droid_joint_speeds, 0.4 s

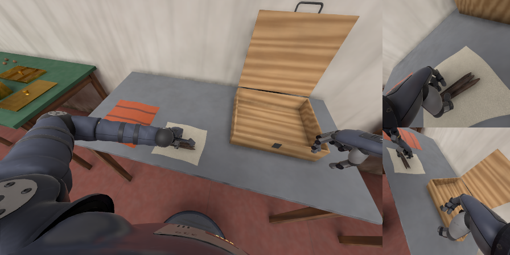R joints -24 80 32 128 89 -65 -2, 410 -330 1055, 0 0 -100, 82 57 0, 39, tips 15 20 124, 24 74 125, 6 74 125, -10 40 66, -22 39 60. L joints 60 50 -97 117 19 -68 88, 473 179 826, 0 0 -100, -100 -3 0, 9, tips 17 -30 106, 17 -65 108, 6 -44 73, -10 -41 64, -22 -40 56. Torso joints 735. Base. Head 15 52. Camera 123 19 1440, 60 16 -79, 26 -97 0

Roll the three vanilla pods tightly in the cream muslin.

[0.01, 0.01, 0.00, 0.00, 0.01, 0.00, 0.00, 0.59, 0.000, 0.000, 0.000, 0.000, 0.000, 0.000, 0.000, 0.000, 0.000, 0.000, 0.000, 0.000, 0.000, 0.000, 0.000, 0.17, 0.06, 0.03, 0.17, 0.19, -0.12, -0.06, 0.91, 0.000, 0.000, 0.000, 0.000, 0.000, 0.000, 0.000, 0.000, 0.000, 0.000, 0.000, 0.000, -0.001, 0.000, 0.003, -0.004, 0.000, 0.000, 0.000, 0.00, 0.00]
